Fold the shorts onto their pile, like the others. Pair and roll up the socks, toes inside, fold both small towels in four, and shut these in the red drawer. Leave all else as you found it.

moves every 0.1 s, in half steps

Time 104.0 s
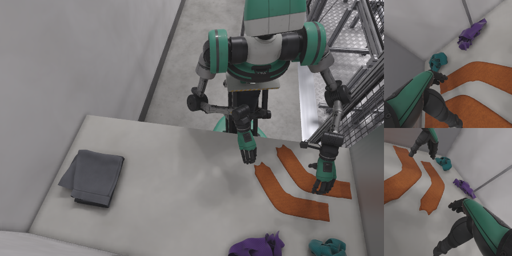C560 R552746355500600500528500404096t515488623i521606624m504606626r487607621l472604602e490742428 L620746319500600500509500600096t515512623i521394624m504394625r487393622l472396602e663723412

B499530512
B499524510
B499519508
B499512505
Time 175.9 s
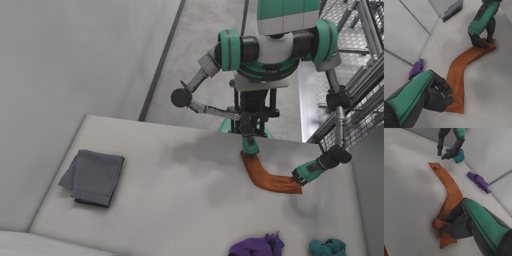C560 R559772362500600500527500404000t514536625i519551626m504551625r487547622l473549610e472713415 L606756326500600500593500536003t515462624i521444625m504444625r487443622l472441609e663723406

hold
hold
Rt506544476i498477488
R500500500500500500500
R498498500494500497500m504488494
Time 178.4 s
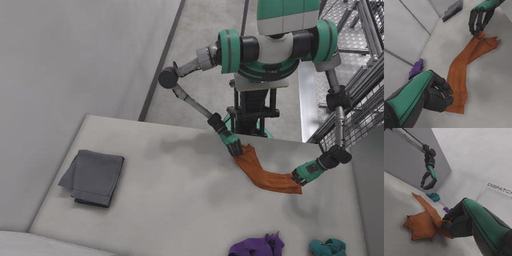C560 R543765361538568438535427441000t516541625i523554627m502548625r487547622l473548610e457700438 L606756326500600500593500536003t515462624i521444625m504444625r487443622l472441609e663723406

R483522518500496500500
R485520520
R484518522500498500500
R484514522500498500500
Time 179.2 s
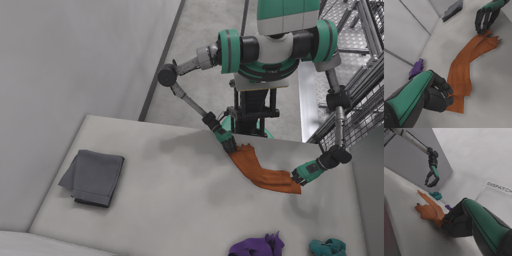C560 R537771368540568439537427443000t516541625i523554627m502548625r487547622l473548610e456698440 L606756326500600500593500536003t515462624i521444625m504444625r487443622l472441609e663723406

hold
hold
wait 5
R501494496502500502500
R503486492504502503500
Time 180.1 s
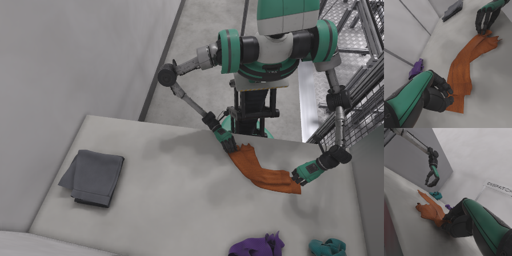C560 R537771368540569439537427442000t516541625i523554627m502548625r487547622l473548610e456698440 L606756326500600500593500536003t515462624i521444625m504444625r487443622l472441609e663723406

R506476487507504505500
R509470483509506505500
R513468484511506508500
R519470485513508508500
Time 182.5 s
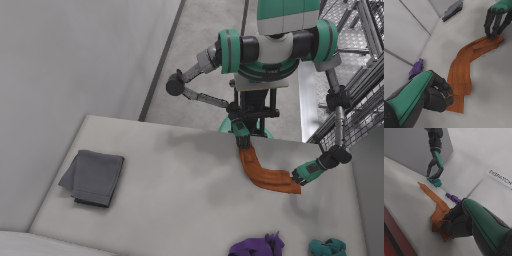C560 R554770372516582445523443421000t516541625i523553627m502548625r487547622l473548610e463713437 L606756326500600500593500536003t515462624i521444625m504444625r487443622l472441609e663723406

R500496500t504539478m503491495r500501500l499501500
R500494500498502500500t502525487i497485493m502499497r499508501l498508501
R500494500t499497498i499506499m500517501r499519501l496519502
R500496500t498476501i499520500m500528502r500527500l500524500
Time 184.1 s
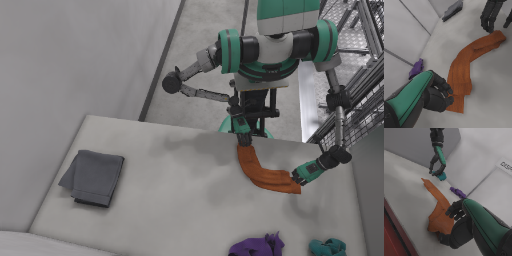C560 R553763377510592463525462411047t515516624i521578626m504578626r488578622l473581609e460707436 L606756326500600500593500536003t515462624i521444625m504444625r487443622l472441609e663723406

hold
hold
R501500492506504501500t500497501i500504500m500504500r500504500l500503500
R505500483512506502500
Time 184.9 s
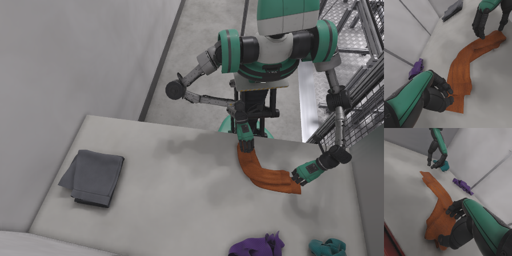C560 R554764370504598482518481404054t515512624i521581626m504581626r488582622l473583609e465711427 L606756326500600500593500536003t515462624i521444625m504444625r487443622l472441609e663724406

R509506469527508506500
R509512471525506506500
R505518479518504503500
R502522486512502502500
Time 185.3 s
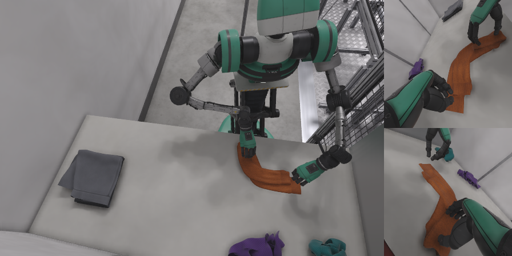C560 R555767365501600497515497401054t515512624i521581626m504581626r488582622l473583609e470715420 L606756326500600500593500536003t515462624i521444625m504444625r487443622l472441609e663723406

R501522492
R501516494504500501500
R500508498
hold
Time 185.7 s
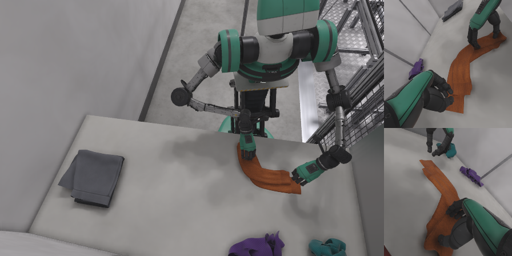C560 R556770364500600500515500401054t515512624i521581626m504581626r488582622l473583609e472716419 L606756326500600500593500536003t515462624i521444625m504444625r487443622l472441609e663723406

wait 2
R500502500
R500506500
R500508500
R500508500
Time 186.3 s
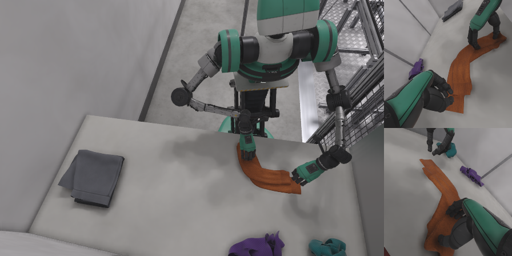C560 R555771364500600500515500401054t515512624i521581626m504581626r488582622l473583609e472717420 L606756326500600500593500536003t515462624i521444625m504444625r487443622l472441609e663723406

R500508500
R500508502
R500508502
R500508502
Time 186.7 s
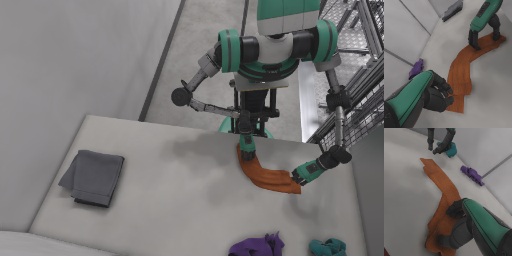C560 R556772364500600500515500401054t515512624i521581626m504581625r488582622l473583609e472717420 L606756326500600500593500536003t515462624i521444625m504444625r487443622l472441609e663723406

Rt500501500
hold
Rm499500500
hold
Rt501503500i500498500m500498500r500498500l500499500
R500506498t501505500i500495500m500495500r500495500l500496500
hold
R499506496t500505500i500495500m500495500r500495500l500496500
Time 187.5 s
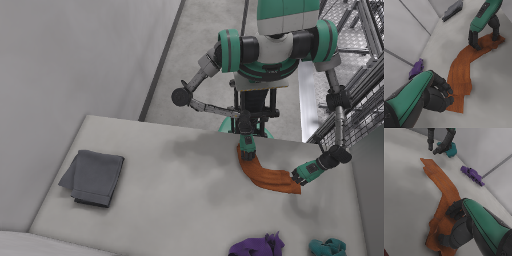C560 R556772364500600500515499401048t515514624i521578626m504578625r488578622l473580609e472717420 L606756326500600500593500536003t515462624i521444625m504444625r487443622l472441609e663723406

R499506496t500504500i500495500m500495500r500495500l500496500
R499506496t500504500i500495500r500495500l500496500
R499506496t500504500i500494500m500496500r500495500l500496500
R499506496t500504500i500494499m500496500r500495500l500496500
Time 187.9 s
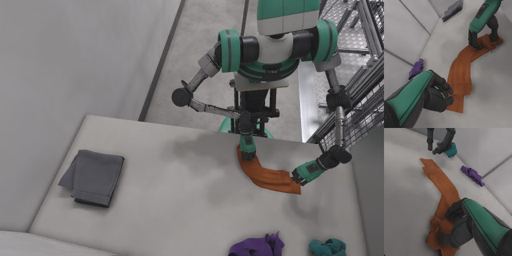C560 R556773363500600500515500401041t515517624i521572626m504573625r488572622l473575609e473717419 L606756326500600500593500536003t515462624i521444625m504444625r487443622l472441609e663723406

R499508496t500505500i500494500m500496501r500495500l500496500
R501506494i500495500m500496501r500495500l500496500
R501506494t500505500i500496500m500496500r500495500l500496500
Rt500505500i500494500m500495500r500495500l500495500
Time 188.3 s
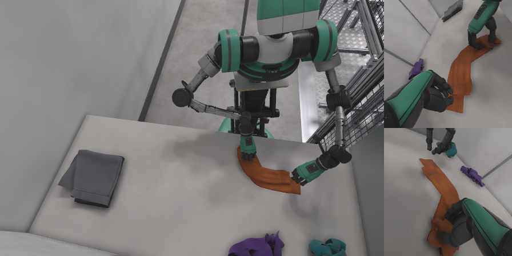C560 R556772362500600500515500401032t514520624i521566625m504567625r488566622l473570609e473718419 L606756326500600500593500536003t515462624i521444625m504444625r487443622l472441609e663723406

R499508496t501505500i500495500m500495500r500495500l500495500
R499506496t501506500i500495500r500495500l500495500
R499506496t501506500i500494500m500496501r500495500l500494500
R501506494t500506500i500494500m500496501r500495500l500494500
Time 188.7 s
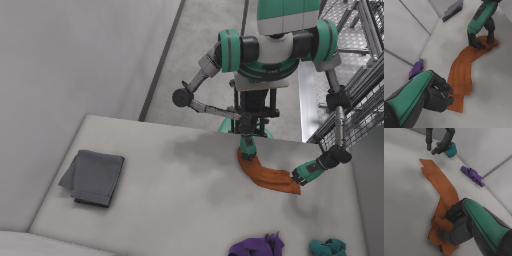C560 R556772361500600500515500401022t515524625i521560626m504562625r488560622l472564609e473718419 L606756326500600500593500536003t515462624i521444625m504444625r487443622l472441609e663723406

R501506494t500506500i500494500m500495500r500495500l500494500
R499508494t500507500i500493500m500495500r500495500l500494500
R499506496t500507500i500493500m500495500r500495500l500494500
R499506496t500507499i500493498m500495500r500495500l500494500
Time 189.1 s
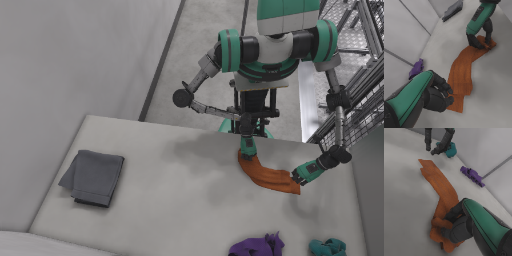C560 R556772360500600500515500401010t515530625i521553626m504556625r488553622l472556610e474718418 L606756326500600500593500536003t515462624i521444625m504444625r487443622l472441609e663723406

R499506496t500508499i500493498m500495500r500495500l500494500
R499506496t500504499m500495500r500495500l501495500
Ri500499500m500495500
Rt500506499m500499500
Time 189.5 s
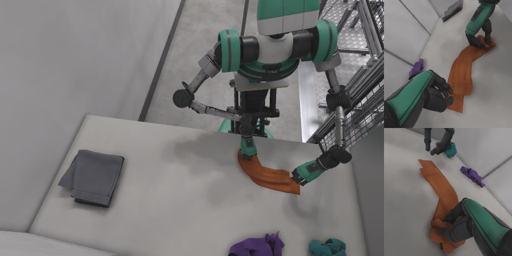C560 R556772359500600500515500401006t515529625i521549625m504550626r488547622l473549610e474718418 L606756326500600500593500536003t515462624i521444625m504444625r487443622l472441609e663723406

Rt502520495i499492497m501497498
Rt504534487i498484493m501493496
Rt505543479i497478489m501489494
Rt505542479
Rt505542479i497477488
R500500500t505542479m501488494
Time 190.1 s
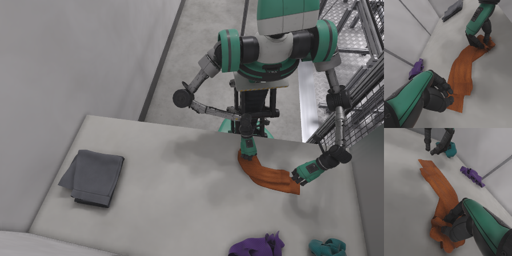C560 R556772359500600500515500401002t515532625i521549625m504551625r488547622l473549610e474718418 L606756326500600500593500536003t515462624i521444625m504444625r487443622l472441609e663723406

R500500500496500499500
R498498500490498498500t505542479
R498492502484498498500
R496486501481498495500
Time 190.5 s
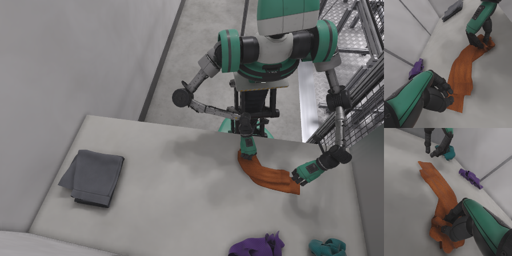C560 R556772359501600494516494401002t515533625i521550626m504551626r488547622l473549610e473718419 L606756326500600500593500536003t515462624i521444625m504444625r487443622l472441609e663723406

R497484504479496495500
R497482504476496496500
R497482504476496496500
R496482501478496497500
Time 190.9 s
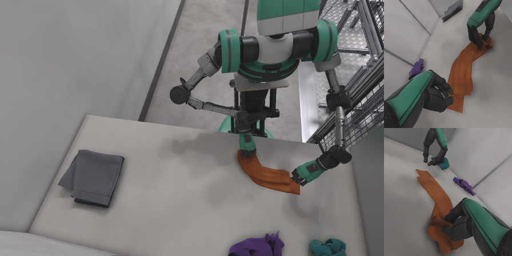C560 R556768359504597478518478404002t515533625i521551626m503551626r488547622l473549610e469716424 L606756326500600500593500536003t515462624i521444625m504444625r487443622l472441609e663723406

R498484502481496495500
R498486502483498495500
R498490502486498498500
R500492502490498498500
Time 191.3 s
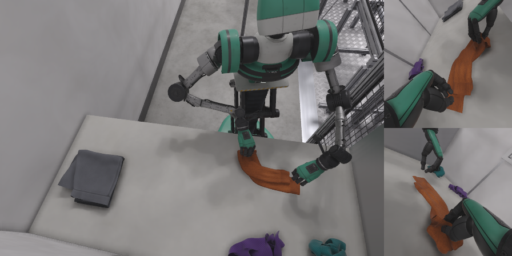C560 R555765359507594466519465408002t515534625i521551626m503551626r488547622l473549610e467715427 L606756326500600500593500536003t515462624i521444625m504444625r487443622l472441609e663723406

R500496500494498499500
Rt505541479
hold
hold
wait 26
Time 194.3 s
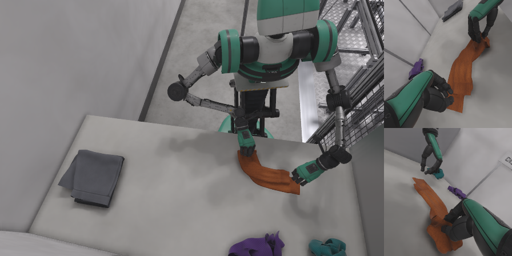C560 R555764359508593464520463409002t516534625i521551626m503551626r488547622l473549610e467715428 L606756326500600500593500536003t515462624i521444625m504444625r487443622l472441609e663723406

R496498501494500499500
R492496501488498496500
R488496502483494495500
R481496503479492495500
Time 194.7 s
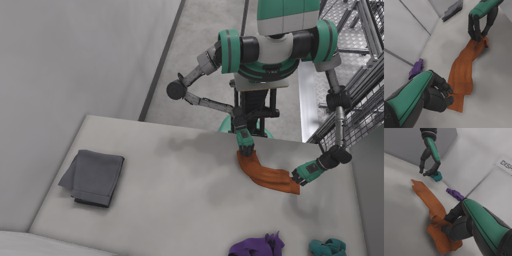C560 R554764359511590457521456413002t516534625i521551626m503551626r488547622l473549610e465713430 L606756326500600500593500536003t515462624i521444625m504444625r487443622l472441609e663723406

R481496505477492492500
R481496505475492492500
R481496505475492492500
R481498503475492492500
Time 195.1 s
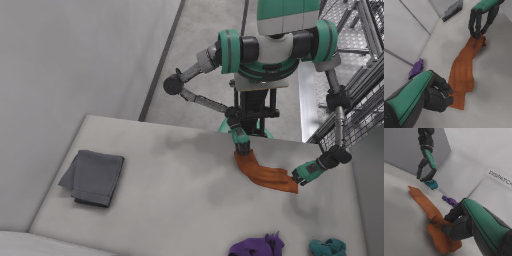C560 R550762359518581443523441423002t516535625i521552626m503552626r488547622l473549610e461709436 L606756326500600500593500536003t515462624i521444625m504444625r487443622l472441609e663723406

R481500503477492492500
R481500505477492492500
R481502505475492492500e495492505
R481504505475494490500
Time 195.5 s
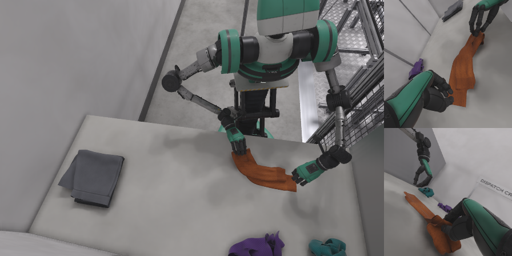C560 R547762360525570433524429434002t516535625i521552626m503552627r488547622l473549610e460707438 L606756326500600500593500536003t515462624i521444625m504444625r487443622l472441609e663723406

R481504505475494490500m502486492
R483502507475494490500
R485502508477494490500
R487502506481496493500t505540479m504487493
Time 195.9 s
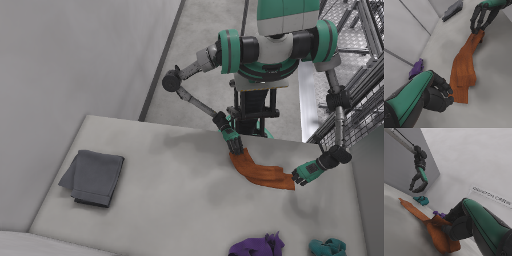C560 R544762361533554423521416450001t516535624i521552626m501551626r488547622l473549610e460708439 L606756326500600500593500536003t515462624i521444625m504444625r487443622l472441609e663724406

R489502504487496494500
R493502503491498495500
R498500502494498497500
hold
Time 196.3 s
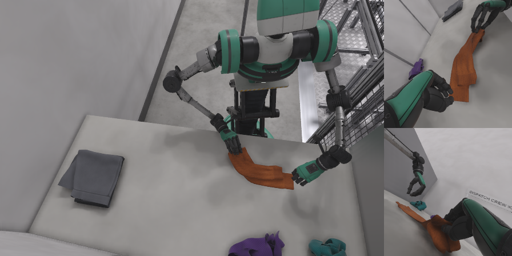C560 R542762362537547420519412457001t516536624i521553626m501551627r488547622l473549610e461709439 L606756326500600500593500536003t515462624i521444625m504444625r487443622l472441609e663724406

hold
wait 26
R497502504
R493504505
R491506509
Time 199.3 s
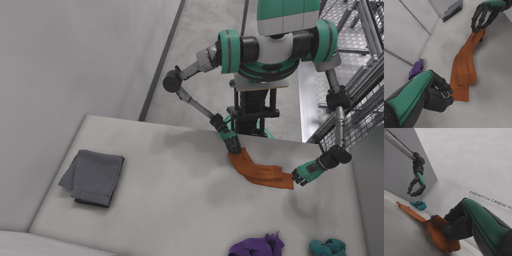C560 R542763362537547420519412457001t516536624i521553626m501551627r488547622l473549610e460709439 L606756326500600500593500536003t515462624i521444625m504444625r487443622l472441609e663724406

R490506511500498500500
R490506513502498502500
R488506512504496503500
R488506514504496503500
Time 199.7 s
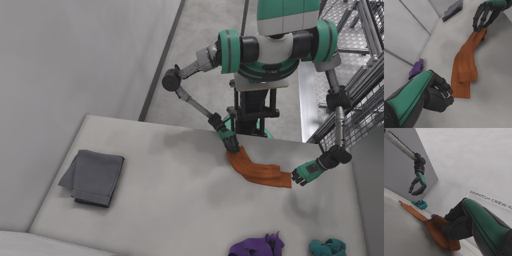C560 R539764364538548421521412457001t516536624i521553626m501551627r488547622l473549610e459707440 L606756326500600500593500536003t515462624i521444625m504444625r487443622l472441609e663724406

R488506514506496503500
R490506513506496503500
R488506512506496503500
R488506512508496503500
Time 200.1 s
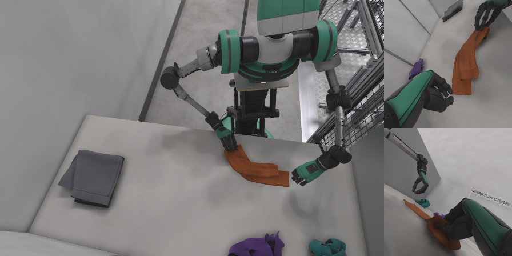C560 R537765367539552424524415454001t516536624i521553626m501551627r488547622l473549610e458704441 L606756326500600500593500536003t515462624i521444625m504444625r487443622l472441609e663724406

R488506512508496503500
R490506511508494503500
R490506513507494505500
R488506510509494505500
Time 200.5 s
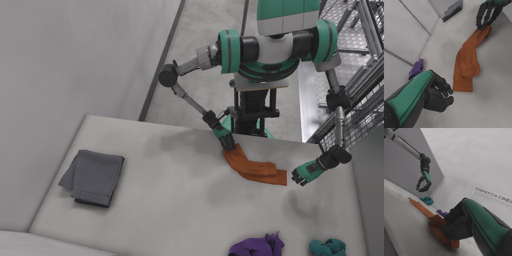C560 R535767370540557428528418450001t516536624i521553626m501551627r488547622l473549610e456700441 L606756326500600500593500536003t515462624i521444625m504444625r487443622l472441609e663724406

R488506512509492505500
R490506511509492505500
R493504509509494505500
R495504505507496505500
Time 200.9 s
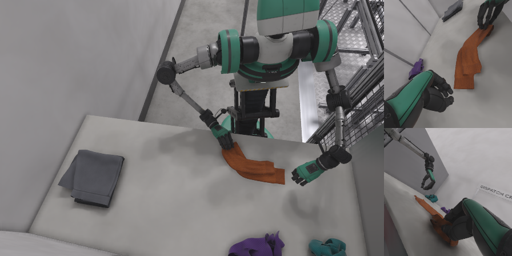C560 R533769372541564435534423446001t516535624i521553626m501551626r488547622l473549610e455695442 L606756326500600500593500536003t515462624i521444625m504444625r487443622l472441609e663724406

R495502503506496503500
hold
hold
hold
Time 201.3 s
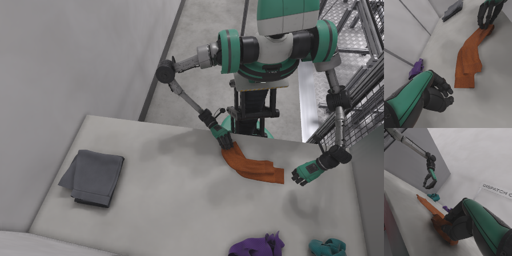C560 R532769373541566437536425445001t516535625i521553626m501551626r488547622l473549610e454693442 L606756326500600500593500536003t515462624i521444625m504444625r487443622l472441609e663724406

R500500500500498502500t504540479
Rt502528487i498485493m503496496r499508501l497507502
R500498500500498500500t500500498i500511501m501515500r499520502l496523503
Rt499476500i500526500m502531499r498535500l498532501
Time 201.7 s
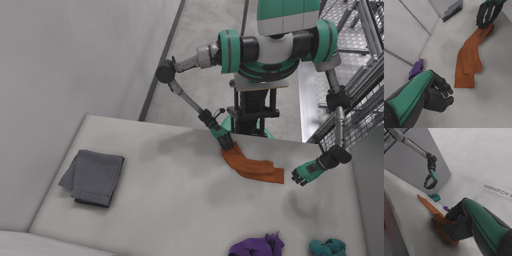C560 R532769373542566437537425446007t516537623i520559627m503560626r487561624l469564613e454693442 L606756326500600500593500536003t515462624i521444625m504444625r487443622l472441609e663724406

R498496502t499468501i501527499r500527499l502529498
R497494504t499472500i500520498m502516499r501514498
R495496507504500503500t499481499i500511498m501508499r502508499l503507498
R495500509505500505500t499482499l501503499
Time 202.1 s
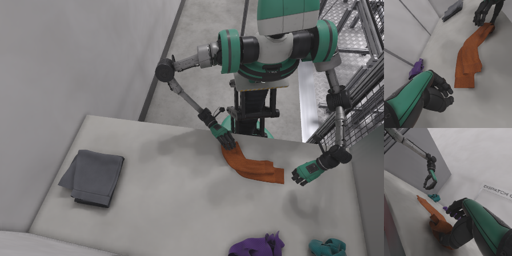C560 R532767373541567438537425445053t515515623i521584625m504583625r488584622l472587610e454691442 L606756326500600500593500536003t515462624i521444625m504444625r487443622l472441609e663724406

R492498511509500505500t499483499i500502500
R490496513513498508500t500483500
R490492513518498513500t500484500
R492486511522498516500
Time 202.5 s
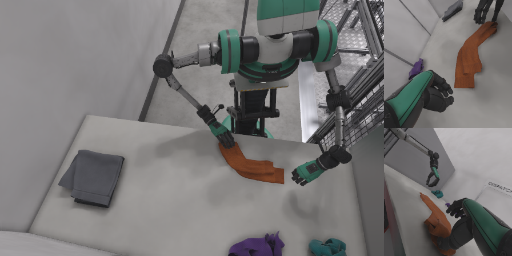C560 R530766376537575445543434438065t515505624i521585625m504585625r488586622l472588609e453684442 L606756326500600500593500536003t515462624i521444625m504444625r487443622l472441609e663724406

R495478507526496518500
R497472504527496518500
R505470495527496518500t500504500
R510472487527496518500t500509501
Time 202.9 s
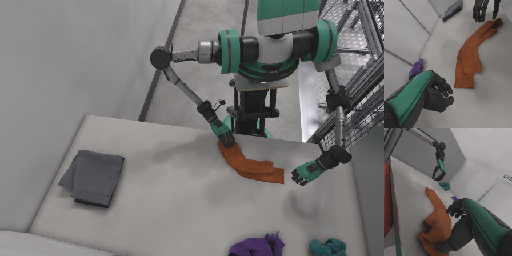C560 R530761376527589462552454428070t515500624i521585625m504585625r488586622l472588609e452672443 L606756326500600500593500536003t515462624i521444625m504444625r487443622l472441609e663724406

R513478484524496518500t500510501
R513484484520498515500
R513490484518498513500
R513494484518498513500
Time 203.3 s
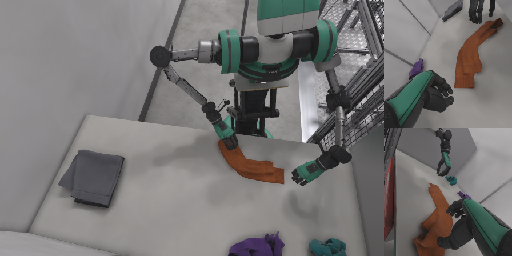C560 R532759373517596476557470424062t515508624i521585625m504585625r488586622l472588609e452670442 L606756326500600500593500536003t515462624i521444625m504444625r487443622l472441609e663724406

R513498484518498513500
R513498482518498515500
R511498479518498515500
R509498481518498515500e504612525
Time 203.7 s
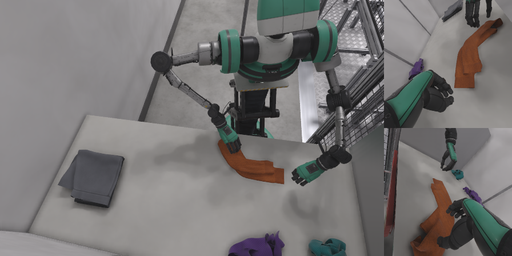C560 R534759370507599489560487421062t515508624i521585625m504585625r488586622l472588609e452677439 L606756326500600500593500536003t515462624i521444625m504444625r487443622l472441609e663724406

R508498487520498515500e514632526
R509498493520496515500
R511496494511494510500
hold
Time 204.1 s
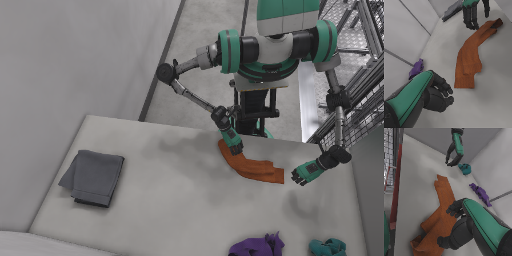C560 R535758368499600500563500422062t515508624i521585625m504585625r488586622l472588609e456698441 L606756326500600500593500536003t515462624i521444625m504444625r487443622l472441609e663724406

R500500500500500500500
hold
L500498502500502500500t500504500i500496500m500497500r500497500l501497500
L493500509498506500500t500509500i500491500m500491500r500491500l500493500
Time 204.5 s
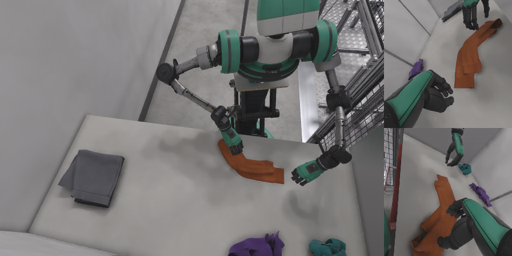C560 R535758369500600500563500422062t515508624i521585625m504585625r488586622l472588609e456698441 L606756326500600500594500535007t515464624i521442625m504442625r487442622l472440609e663724406

L487500518496510499500t500514500i500486500m500486500r501491500l500490500
L477502529492514501500t500514500i500486500m500486500r500487500l499486500
L470504536490520500500r500490500l500490500
L468506539488522500500
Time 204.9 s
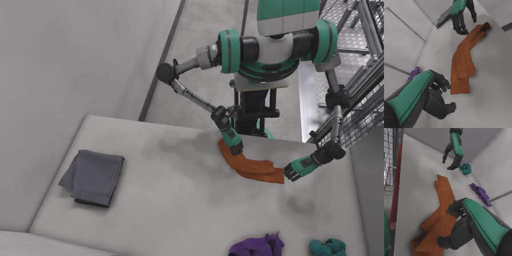C560 R535758369500600500563500422062t515508624i521585625m504585625r488586622l472588609e456698441 L601756332500600494597502523037t515479624i521427625m504427625r487428622l472425609e664726409

L466506539488522500500l501498500
L466508537488522500500
L466510537488524500500
L464512535488524500500
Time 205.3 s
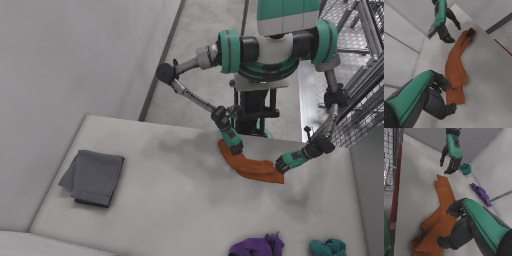C560 R535758368500600500563500422062t515508624i521585625m504585625r488586622l472588609e456698441 L594758339498599485600503507038t514480624i521427625m504426625r487426622l473424609e665728412

L464512535488522500500
L463514533488522500500
L464518533488520500500
L465522531486518500500
